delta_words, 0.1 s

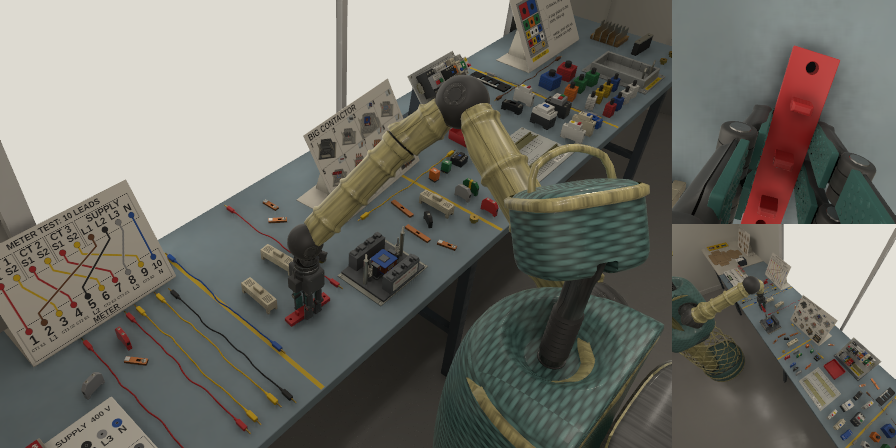R -75 1273 1098, 0 100 0, 67 0 -74, 28. Base. Camera 1298, 0 67 74, 100 0 0

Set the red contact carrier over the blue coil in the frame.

R up 13 close 6 B500500500
